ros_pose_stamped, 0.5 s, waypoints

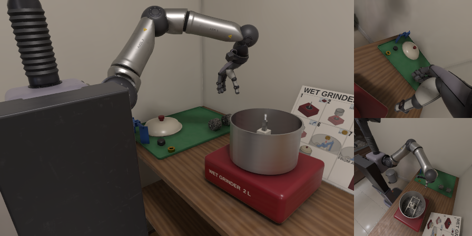R 55 -578 280, -17 0 -99, 99 -1 -17, 72, tips 12 -3 104, 18 82 106, 3 82 106, -11 82 102. Base. Camera -559 47 532, 78 -50 -38, -56 -83 -6
pose: {position: {x: 0.0553, y: -0.5783, z: 0.2798}, orientation: {x: -0.707, y: -0.702, z: 0.060, w: 0.061}}
gripper: {position: 0.0725}
thumb: {thumb_x: 0.0124, thumb_y: -0.0034, thumb_z: 0.1044}
index: {index_x: 0.0178, index_y: 0.0817, index_z: 0.1056}
middle: {middle_x: 0.0031, middle_y: 0.0817, middle_z: 0.1057}
ring: {ring_x: -0.0108, ring_y: 0.0824, ring_z: 0.1019}
base: {forward: 0.0000, left: 0.0000, turn_left: 0.000}

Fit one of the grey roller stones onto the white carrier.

pose: {position: {x: 0.0567, y: -0.5782, z: 0.2797}, orientation: {x: -0.710, y: -0.698, z: 0.062, w: 0.061}}
gripper: {position: 0.0723}
thumb: {thumb_x: 0.0125, thumb_y: -0.0033, thumb_z: 0.1045}
index: {index_x: 0.0177, index_y: 0.0819, index_z: 0.1056}
middle: {middle_x: 0.0031, middle_y: 0.0819, middle_z: 0.1057}
ring: {ring_x: -0.0108, ring_y: 0.0826, ring_z: 0.1019}
base: {forward: 0.1387, left: -0.0464, turn_left: 0.001}
